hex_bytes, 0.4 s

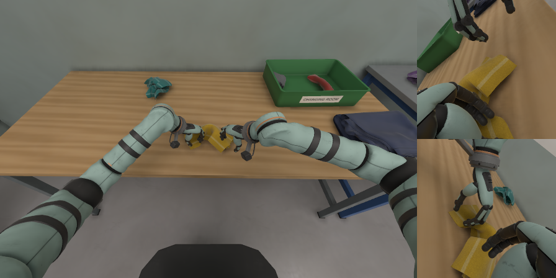R 76 459 342, -7 99 8, -64 -11 76, 52, tips 13 7 104, 17 71 105, 3 72 105. L -55 517 392, 0 100 0, -85 0 -53, 28, tips 13 -19 105, 17 -60 106, 3 -60 105. Base. Head 0 43. Camera 542, 0 78 62, 100 0 0

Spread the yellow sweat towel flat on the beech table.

8008008008008008005A88008008008008008008008008008098038627FB7EE800A59800800800800800800800800800800800800800800
